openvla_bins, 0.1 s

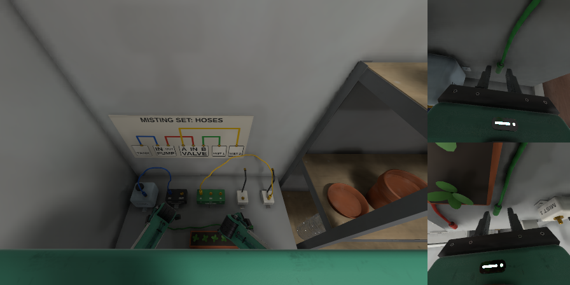R 179 427 817, 53 39 75, -35 -71 61, 40. L -329 425 819, -57 56 60, 3 75 -67, 34. Base. Head 0 49. Camera 1705, 0 -65 -76

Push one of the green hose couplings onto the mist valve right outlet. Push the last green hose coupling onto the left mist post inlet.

128 130 130 129 128 129 94 128 130 130 128 128 128 80 128 128 128 128 128
